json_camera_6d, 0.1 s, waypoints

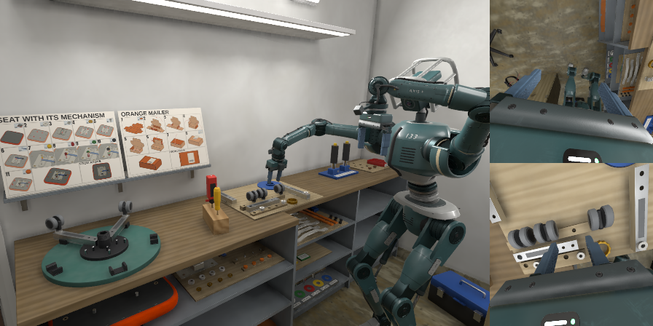R 156 93 1617, -12 90 41, 81 -15 57, 53. L 439 -51 1033, -1 97 25, -26 -24 93, 110. Base. Camera 1408, 1 -97 -25
{"right": {"position": [0.156, 0.093, 1.617], "rotation": [-0.578, -0.399, 0.712, 0.807, -0.150, 0.571], "gripper": 0.053}, "left": {"position": [0.439, -0.051, 1.033], "rotation": [-0.966, 0.057, -0.253, -0.259, -0.243, 0.935], "gripper": 0.110}, "base": [0.000, 0.000, 0.000]}

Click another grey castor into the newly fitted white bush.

{"right": {"position": [0.100, 0.096, 1.602], "rotation": [-0.571, -0.391, 0.722, 0.813, -0.146, 0.564], "gripper": 0.053}, "left": {"position": [0.439, -0.050, 1.033], "rotation": [-0.966, 0.057, -0.253, -0.259, -0.244, 0.935], "gripper": 0.110}, "base": [0.000, 0.000, 0.000]}
